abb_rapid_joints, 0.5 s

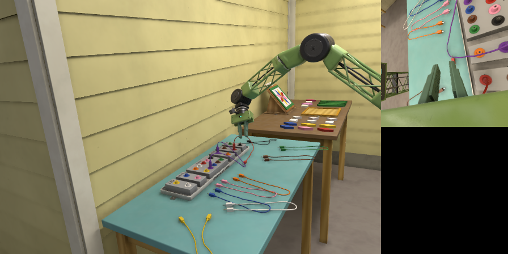R joints 5 47 81 36 79 70, 915 59 950, -28 61 -74, 95 8 -30, 22. Torso joints 554. Base. Camera 361 1349 1400, 54 -80 -26, -84 -54 -8
MoveAbsJ [5.4,46.8,80.7,36.0,79.5,70.2], vmax, fine, tool0;
g_MoveTo 21.7;
Set_torso [553.7];
Set_base [0.0,0.0,0.0];

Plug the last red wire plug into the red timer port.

MoveAbsJ [9.8,48.9,94.3,62.0,72.0,38.1], vmax, fine, tool0;
Set_base [0.0,0.1,0.0];
